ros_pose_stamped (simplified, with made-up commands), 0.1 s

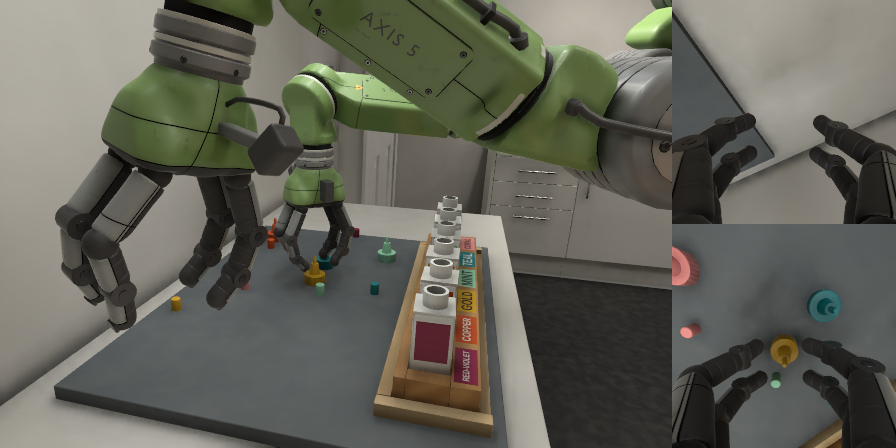R 613 -47 64, 0 0 -100, -74 -68 0, 36, tips 18 -27 146, 18 25 147, -18 27 146, -18 -26 146. L 596 384 207, 23 8 -97, 42 89 18, 55, tips 18 36 147, 18 -36 147, -18 -36 147, -18 35 147. Base. Camera 403 652 355, 23 -92 -31, -97 -25 2
right_pose: {position: {x: 0.6130, y: -0.0472, z: 0.0637}, orientation: {x: -0.915, y: 0.402, z: 0.003, w: 0.002}}
right_gripper: {position: 0.0360}
right_thumb: {thumb_x: 0.0184, thumb_y: -0.0266, thumb_z: 0.1462}
right_index: {index_x: 0.0184, index_y: 0.0254, index_z: 0.1466}
right_middle: {middle_x: -0.0184, middle_y: 0.0272, middle_z: 0.1461}
right_ring: {ring_x: -0.0184, ring_y: -0.0257, ring_z: 0.1465}
left_pose: {position: {x: 0.5956, y: 0.3836, z: 0.2073}, orientation: {x: 0.227, y: 0.966, z: 0.068, w: 0.103}}
left_gripper: {position: 0.0555}
left_thumb: {thumb_x: 0.0184, thumb_y: 0.0359, thumb_z: 0.1465}
left_index: {index_x: 0.0184, index_y: -0.0356, index_z: 0.1466}
left_middle: {middle_x: -0.0184, middle_y: -0.0358, middle_z: 0.1466}
left_ring: {ring_x: -0.0184, ring_y: 0.0354, ring_z: 0.1468}
base: {forward: 0.0000, left: 0.0000, turn_left: 0.000}

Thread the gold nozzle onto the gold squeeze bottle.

right_pose: {position: {x: 0.6130, y: -0.0475, z: 0.0455}, orientation: {x: -0.916, y: 0.402, z: 0.002, w: 0.002}}
right_gripper: {position: 0.0282}
right_thumb: {thumb_x: 0.0184, thumb_y: -0.0226, thumb_z: 0.1462}
right_index: {index_x: 0.0184, index_y: 0.0204, index_z: 0.1466}
right_middle: {middle_x: -0.0184, middle_y: 0.0232, middle_z: 0.1461}
right_ring: {ring_x: -0.0184, ring_y: -0.0207, ring_z: 0.1465}
left_pose: {position: {x: 0.5957, y: 0.3835, z: 0.2074}, orientation: {x: 0.227, y: 0.966, z: 0.068, w: 0.103}}
left_thumb: {thumb_x: 0.0184, thumb_y: 0.0355, thumb_z: 0.1466}
left_index: {index_x: 0.0184, index_y: -0.0362, index_z: 0.1466}
left_middle: {middle_x: -0.0184, middle_y: -0.0361, middle_z: 0.1466}
left_ring: {ring_x: -0.0184, ring_y: 0.0357, ring_z: 0.1468}
